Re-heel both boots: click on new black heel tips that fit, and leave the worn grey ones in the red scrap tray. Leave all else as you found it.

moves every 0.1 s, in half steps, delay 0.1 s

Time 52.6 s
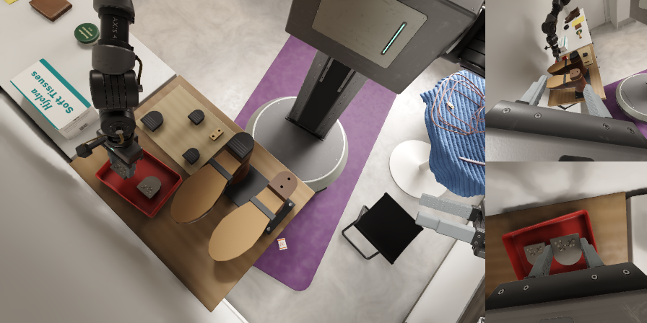C570 R433707317481595475421500562053e448614389 L583623277418541540557564552071e697602290

R499536502e497522501
R500524500e500510500
R502516501500500500514e499504502
hold
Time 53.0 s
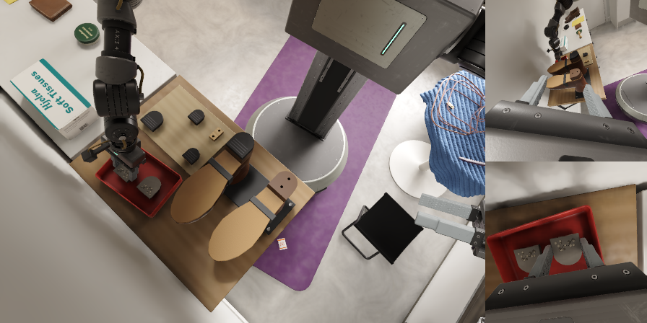C570 R432715317481595475421500562053e448620388 L583623277418541540557564552071e697603290

hold
hold
hold
hold
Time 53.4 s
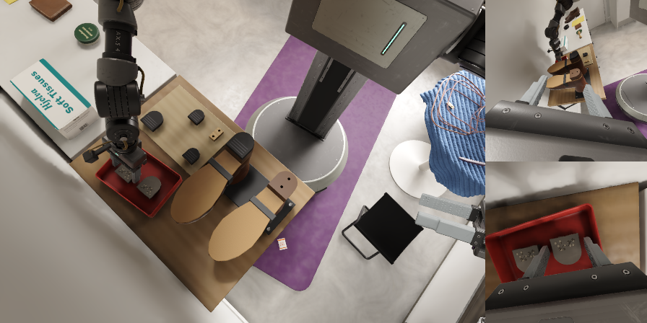C570 R432715317481595475421500562067e448621388 L583623277418541540557564552071e697602290

hold
hold
hold
hold
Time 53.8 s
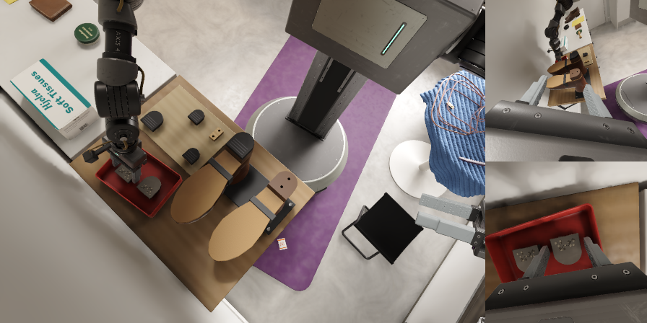C570 R433715317481595475421500562067e448621388 L583623277418541540557564552071e697602290

hold
R500488500
R500472504
R507456520
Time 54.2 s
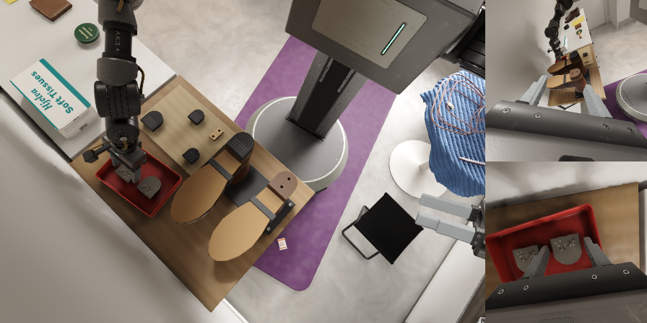C570 R432714317481595475421500562067e447619389 L583623277418541540557564552071e697602290

R515452543500502500500
R525458568500504500500
R530468587500504500500
R533480595500504500500
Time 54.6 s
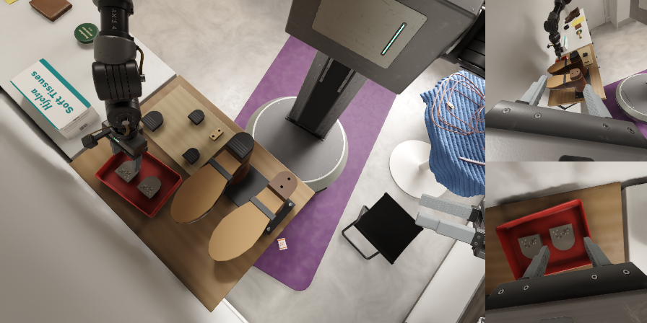C570 R435705325480595475422500563067e444614397 L583623277418540540557564552071e697602290

R533490595500506500500
R533500591e484484573
R528504580500504500500
R527508569
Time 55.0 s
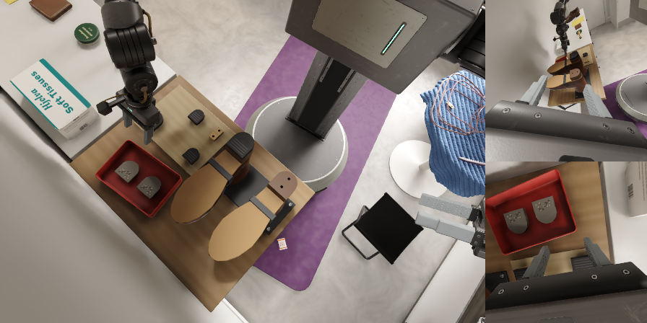C570 R442702343479595475424500565067e440611413 L583623277418541540557564552071e697602290

R520510558
R515510545503502499500
R511510532
R508510518
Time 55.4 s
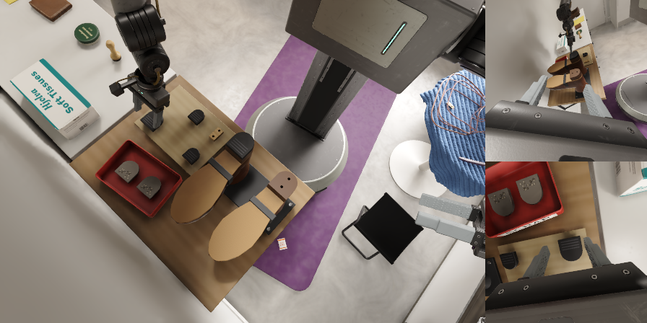C570 R446703356479595476425500567067e438612422 L583623277418541540557564552071e697602290

R504508510500500500500
R502506505
hold
hold
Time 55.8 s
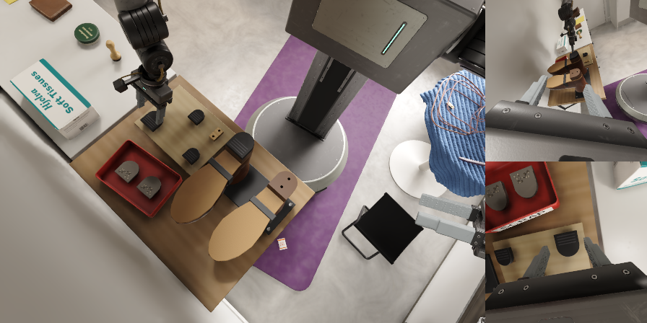C570 R447704358479595476426500567067e438612424 L583623277418541540557564552071e697602290

hold
R500502500
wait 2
R500516500500500500510
R498530499
R497540497
R495540496
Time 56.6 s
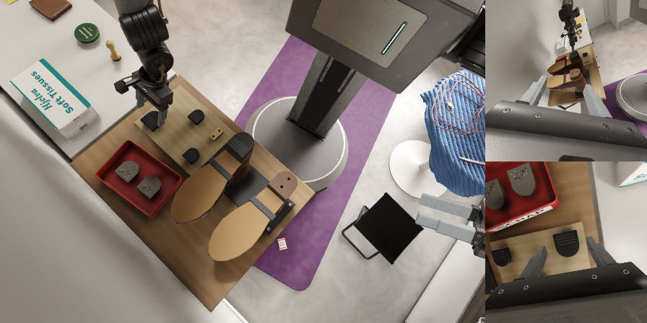C570 R447708358479595476426500567077e438615422 L583623277418541540557564552071e697602290

R497534497
R497524497
R499514497
hold
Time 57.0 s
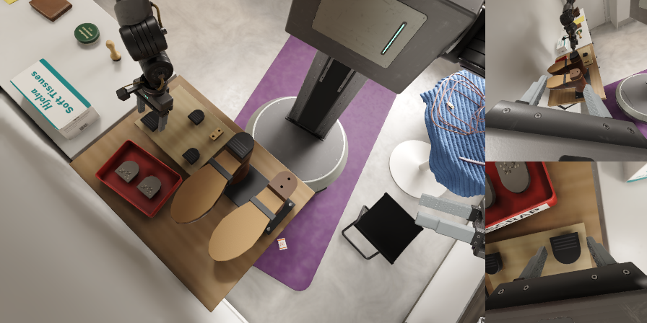C570 R446714358479595477426500567077e438618421 L583623277418541540557564552071e697602290

hold
R500502500498502499464
hold
R500502500500500500500
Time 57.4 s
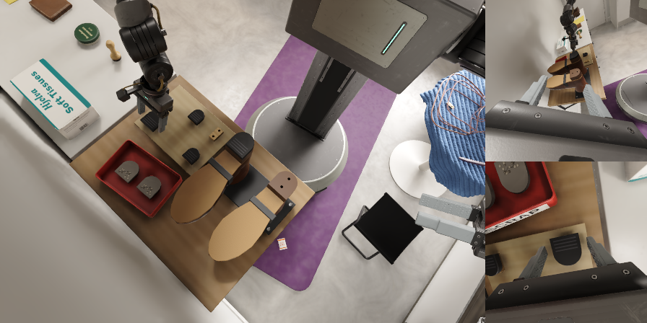C570 R446714357479595476426500567071e437618421 L583623277418541540557564552071e697602290

hold
hold
hold
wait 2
R500486500
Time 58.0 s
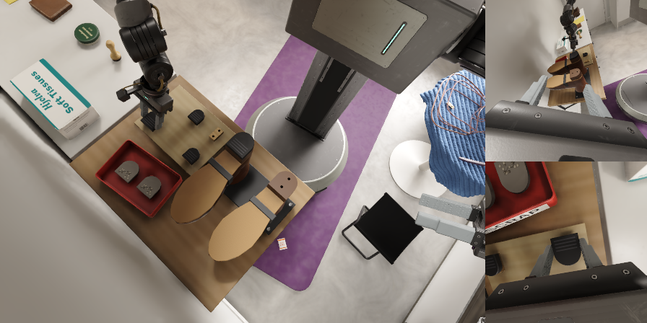C570 R446714357479595476426500567050e437618421 L583623277418541540557564552071e697602290

R500466500
R503440499
R510420497
R520402488
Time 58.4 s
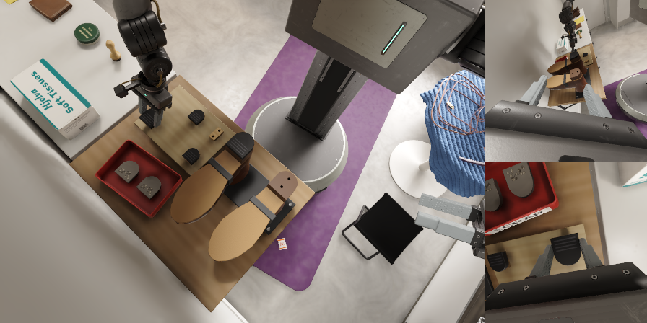C570 R447705357479595476426500567050e438612423 L583623277418541540557564552071e697602290

R531396482
R545398473
R556404466e529418455
R568414458e541406441
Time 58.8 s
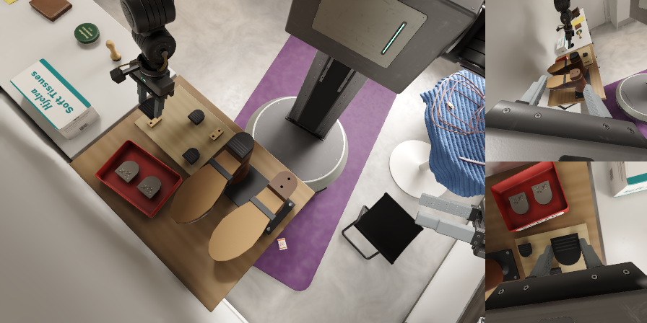C570 R452687354479595476426500567050e440603421 L583623277418541540557564552071e697602290

R577424453e552402435
R584436452e556414430
R590444447e559428427
R593452444e569428424
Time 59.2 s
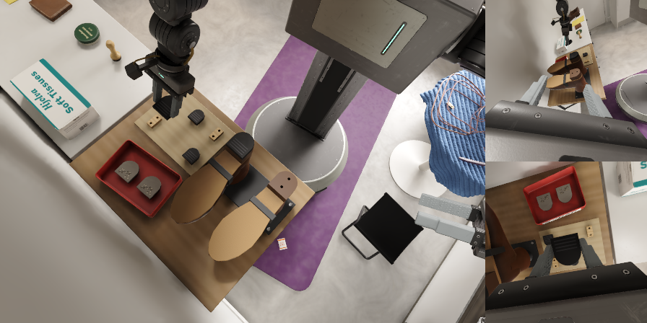C570 R467671345478595476426500567050e449586408 L583623277418541540557564552071e697602290

R594460443e581426427
R596466441e583438427
R599472440e583454427
R599478440
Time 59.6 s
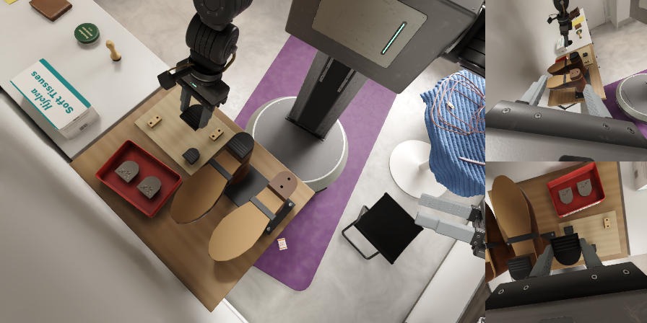C570 R486662334478595476426500567050e464573392 L583623277418541540557564552071e697602290

R599484440
R601490441
R601494441
R596498443e588490442
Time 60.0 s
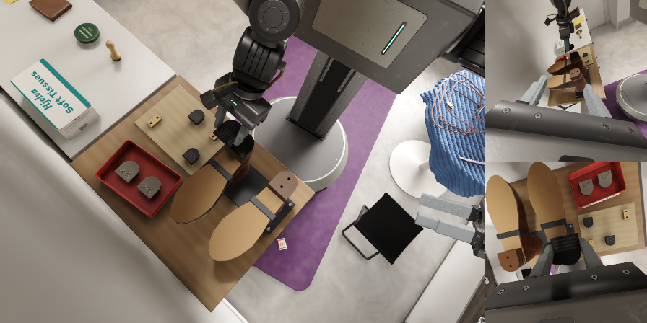C570 R506658322479595476426500567050e480569377 L583623277418541540557564552071e697602290

R587502449
R577506453
R570508459
R560510463
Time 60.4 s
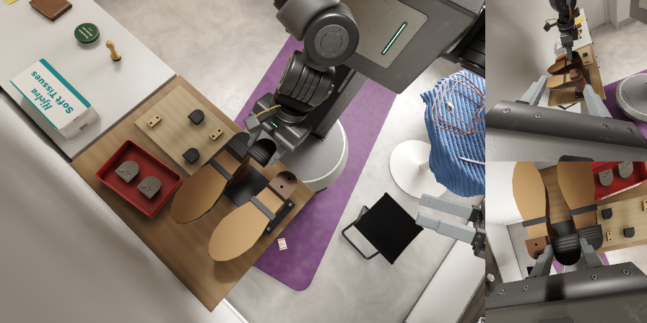C570 R526658310479595476426500567050e500570363 L584623277418541540557564552071e697602290

R553512469
R542512476
R534512479
R525510486
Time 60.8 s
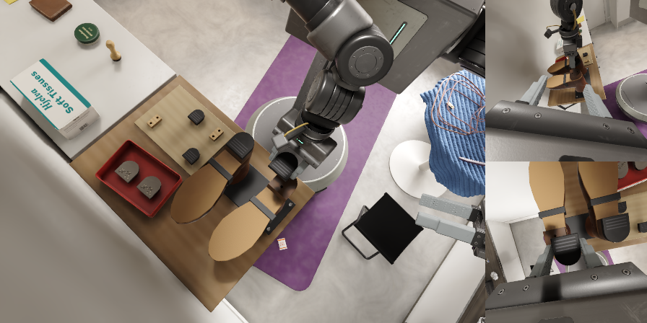C570 R536660304479595476426500567050e509572358 L584623277418541540557564552071e697602290

R517510490
R511508494
hold
R503504499
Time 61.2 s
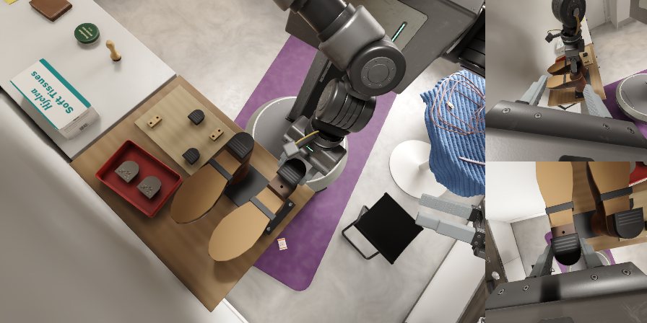C570 R539661302479595476426500567050e512573356 L583623277418541540557564552071e697602290

hold
hold
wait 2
R495504496
R490506492
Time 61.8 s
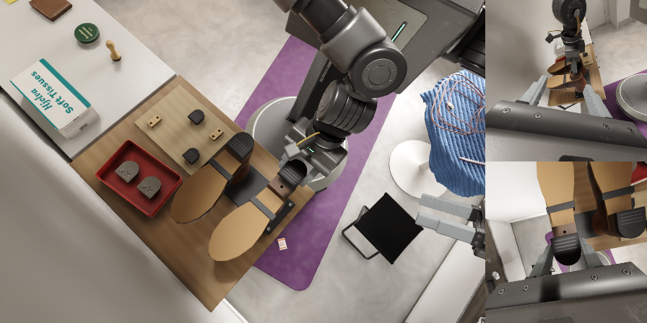C570 R539661302479595476426500567050e512574356 L584623277418541540557564552071e697602290

R486508486
R484510485
R486512486499500502500
R491512490
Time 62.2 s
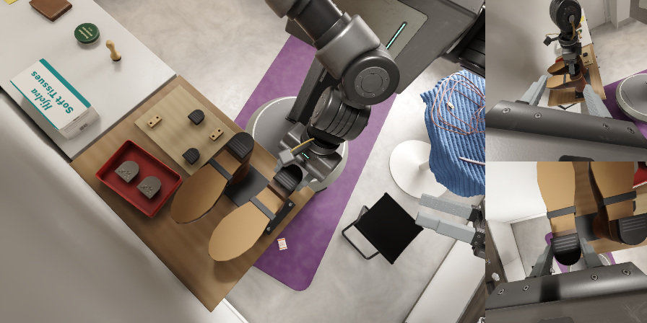C570 R537663299479595476426500567051e511575355 L583623277418541540557564552071e697602290

R494512493
R497512497
R498512499
R500510500
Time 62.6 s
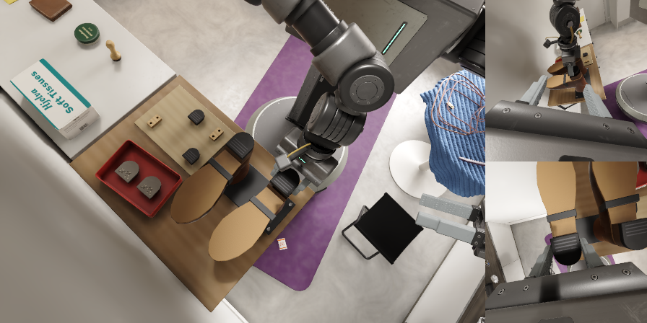C570 R536665298478595476426500567052e511577354 L584623277418541540557564552071e697602290

R500510500e506494502
R500512500
R500516500
R499520502
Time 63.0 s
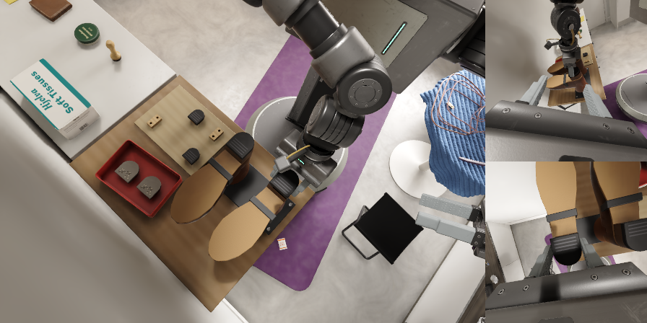C570 R536666298478594476426500567052e511577354 L584623277418541540557564552071e697602290

R499524502
R499530502
R499534502503500499500
R497538501
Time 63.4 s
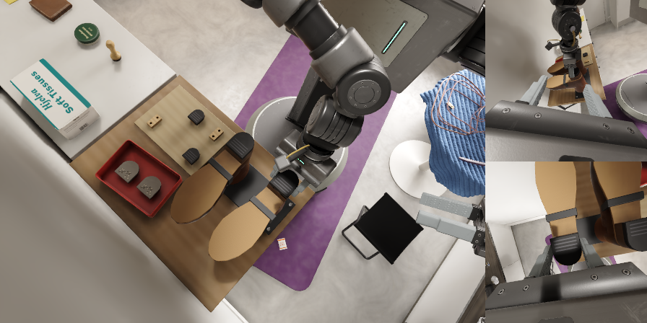C570 R536667298478594475426500567053e511578353 L584623277418541540557564552071e697602290

R498538499
hold
hold
R499524502
R499516502
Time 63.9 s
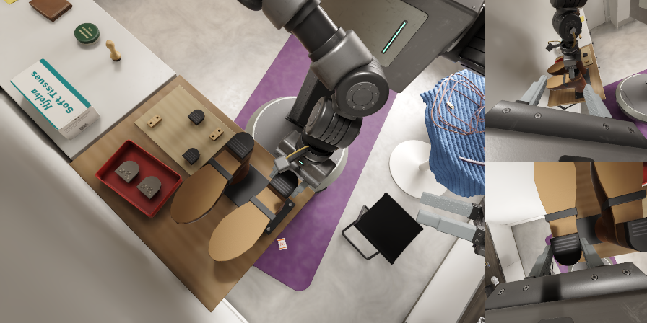C570 R536668298478594475426501568053e511579353 L584623277418541540557564552071e697602290

R499510502
R499506502
R499502502
hold
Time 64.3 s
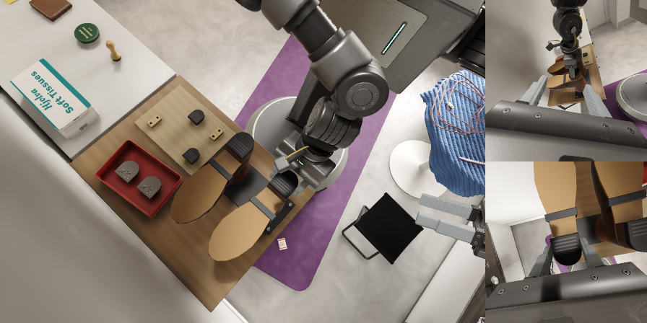C570 R536668298478594475426500567053e511578353 L583623277418541540557564552071e697602290

R499500502
hold
hold
R499500502503500499519
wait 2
R500502500
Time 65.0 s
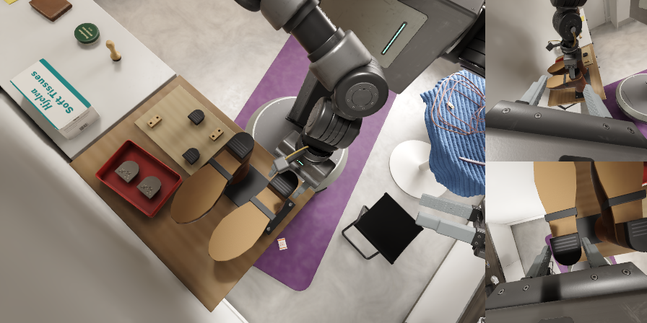C570 R536668298478595476426500567071e511578353 L583623277418541540557564552071e697602290

R500496500
R499482502
R496462511
R489446522
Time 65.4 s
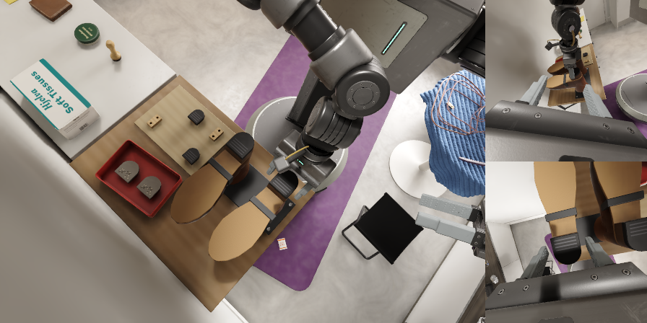C570 R536666298478595476426500567072e511577354 L583623277418541540557564552071e697602290

R483442536500500500514
R476444549
R474448554500500500520e468448554
R474454554e473448556
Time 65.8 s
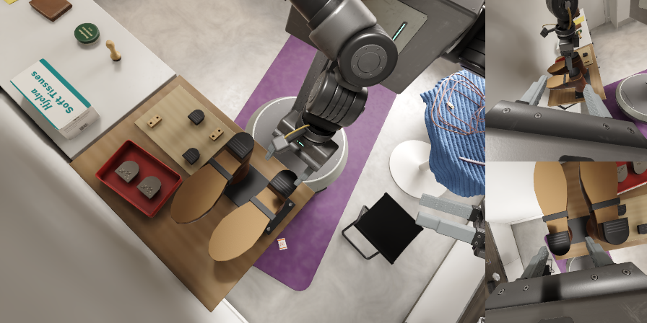C570 R532654306478595476426500568082e505567363 L584623277418540540557564552071e697602290

R479464548503500499500e486448557
R484472535e494456547
R491484522
R496494509
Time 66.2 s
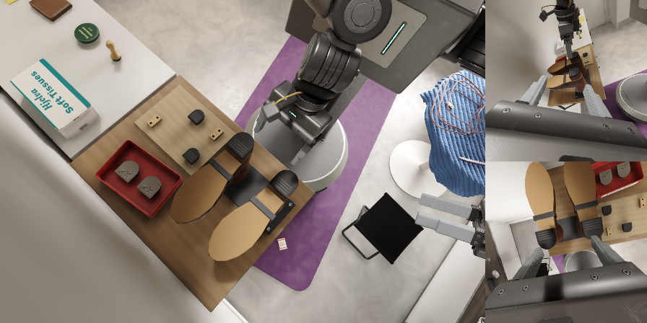C570 R528646314479595476426500567092e502559372 L583623277418541540557564552071e697602290

hold
hold
hold
hold
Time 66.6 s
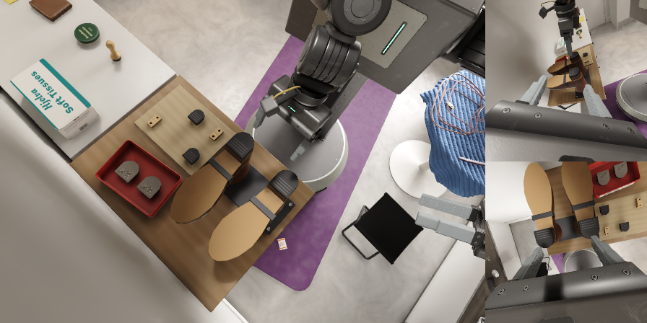C570 R528646314479595477426500567092e502559372 L583623277418541540557564552071e697602290

hold
hold
hold
hold
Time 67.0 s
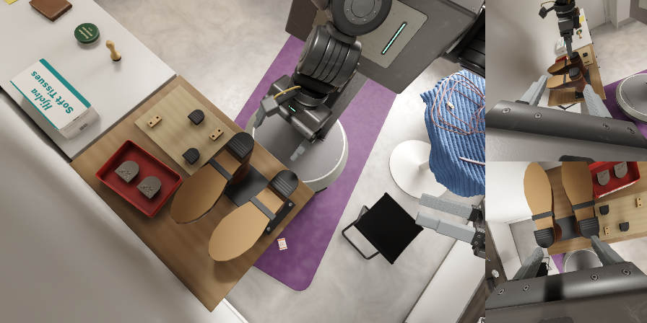C570 R528646315479595477426500567092e502559372 L583623277418541540557564552071e697602290

hold
hold
hold
hold
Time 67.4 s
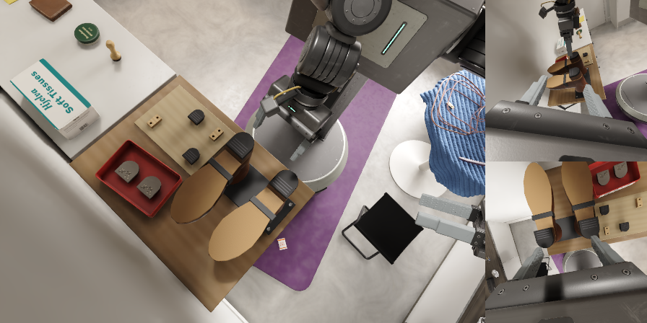C570 R528646314479595477426500567092e502559372 L583623277418541540557564552071e697602290

done
